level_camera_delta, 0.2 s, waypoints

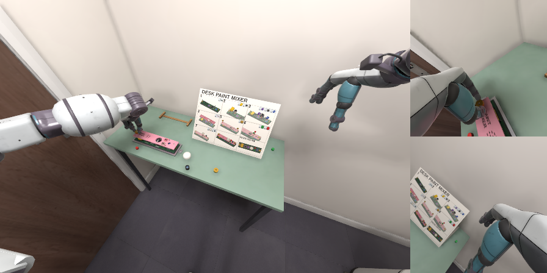R 393 276 367, 0 100 0, 16 0 99, 119, tips 21 -14 152, 30 130 154, 6 130 155. L -409 579 575, 1 100 -2, 93 -1 -36, 7, tips 23 -40 152, 24 -78 154, 9 -56 87. Base. Head 9 48. Camera 645, 0 74 67, 100 0 0

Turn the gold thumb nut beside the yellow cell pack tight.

R500500500 L500500500500500500493t499491498i502511498m500500499 B500500500 E500500
